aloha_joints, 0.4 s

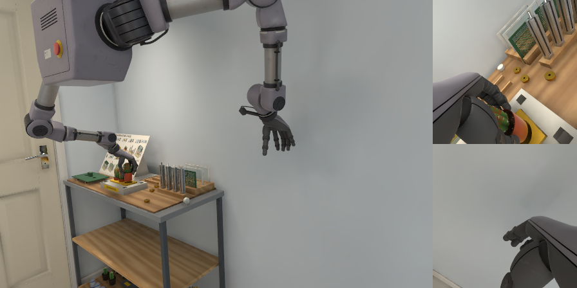R joints -65 130 103 -25 -22 153, 487 -386 280, 0 0 -100, 100 0 0, 96, tips 15 -12 123, 26 105 124, 5 106 125, -16 106 122, -40 102 103. L joints -19 33 98 38 -42 -14, 372 432 105, 0 4 -100, -97 25 1, 38, tips 15 -21 124, 23 -72 125, 5 -75 126, -13 -69 122, -33 -69 109. Torso joints 699. Base. Camera -399 -882 453, 75 65 -14, 65 -76 -4
[-0.335, 0.576, 1.714, 0.666, -0.725, -0.250, 0.40, 0.015, -0.021, 0.124, 0.023, -0.072, 0.125, 0.005, -0.075, 0.126, -0.013, -0.069, 0.122, -0.033, -0.069, 0.109, -1.133, 2.266, 1.796, -0.428, -0.392, 2.675, 1.00, 0.015, -0.012, 0.123, 0.026, 0.105, 0.124, 0.005, 0.106, 0.125, -0.016, 0.106, 0.122, -0.040, 0.102, 0.103, 0.699, 0.000, 0.000, 0.000]

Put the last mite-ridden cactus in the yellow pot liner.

[-0.324, 0.537, 1.665, 0.646, -0.683, -0.297, 0.24, 0.016, -0.031, 0.123, 0.022, -0.067, 0.124, 0.005, -0.069, 0.124, -0.013, -0.069, 0.122, -0.033, -0.069, 0.109, -1.133, 2.265, 1.796, -0.428, -0.392, 2.675, 1.00, 0.015, -0.012, 0.123, 0.026, 0.105, 0.124, 0.005, 0.106, 0.125, -0.016, 0.106, 0.122, -0.040, 0.102, 0.103, 0.699, 0.000, 0.000, 0.000]
